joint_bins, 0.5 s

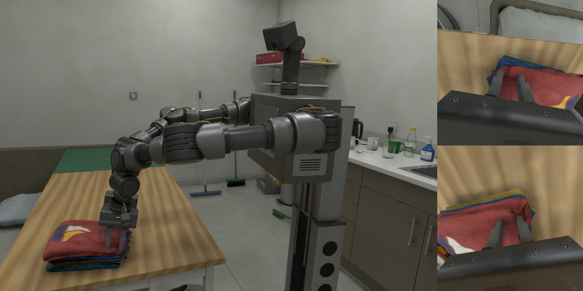R joints 86 -3 -113 51 -63 2 58, 651 -51 72, 17 0 -98, -98 -1 -17, 29. L joints 86 1 -113 58 -64 0 59, 646 77 71, 17 0 -98, 98 0 17, 29. Torso joints 784. Base. Camera 525 972 592, -22 -95 -21, -98 22 4

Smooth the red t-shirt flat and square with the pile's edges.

127 125 127 120 125 135 124 55 128 128 128 127 127 131 127 56 128 128 128 128
